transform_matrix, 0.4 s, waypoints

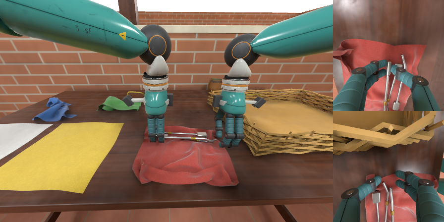R 459 -173 23, -13 1 -99, -99 3 13, 31, tips 0 -24 146, 12 23 147, -12 23 147. L 462 26 32, 0 0 -100, 100 -1 0, 6, tips 0 12 145, 12 -10 147, -12 -11 147. Base. Head 0 29. Camera 199 0 259, 88 0 -48, 0 -100 0
right matrix: -0.036 -0.990 -0.133 0.459 -0.999 0.035 0.007 -0.173 -0.002 0.133 -0.991 0.023; gripper: 0.031; thumb: 0.000 -0.024 0.146; index: 0.012 0.023 0.147; middle: -0.012 0.023 0.147
left matrix: 0.010 1.000 0.002 0.462 1.000 -0.010 0.000 0.026 0.000 0.002 -1.000 0.032; gripper: 0.006; thumb: 0.000 0.012 0.145; index: 0.012 -0.010 0.147; middle: -0.012 -0.011 0.147
base: 0.000 0.000 0.000
head: 0.001 0.500

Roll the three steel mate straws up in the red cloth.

right matrix: -0.036 -0.990 -0.134 0.460 -0.999 0.035 0.007 -0.180 -0.002 0.134 -0.991 0.024; thumb: 0.000 -0.025 0.146; middle: -0.012 0.024 0.147
left matrix: 0.009 1.000 0.002 0.462 1.000 -0.009 0.000 0.026 0.000 0.002 -1.000 0.028; gripper: 0.000; thumb: 0.000 0.004 0.142; index: 0.012 -0.003 0.144; middle: -0.012 -0.004 0.144
